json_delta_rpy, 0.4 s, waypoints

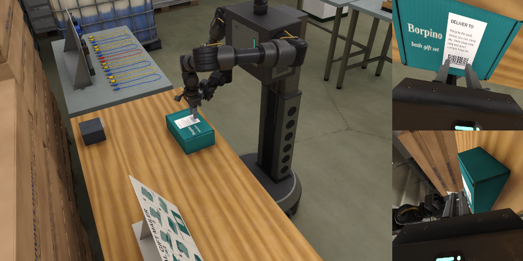R 360 -116 127, 91 40 -13, -14 0 -99, 9. L 421 -23 116, 0 0 -100, -3 -100 0, 36. Base. Camera 1002 1252 1117, -33 -71 -62, -88 47 -7

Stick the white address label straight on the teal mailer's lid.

{"right": {"position": {"x": -0.6, "y": 1.7, "z": -0.1}}, "left": {"position": {"x": -0.9, "y": 1.7, "z": -0.1}, "rotation": {"roll": 0.0, "pitch": -0.1, "yaw": 0.1}}, "base": {"forward": 0.1, "left": 0.0, "turn_left": 0.0}}
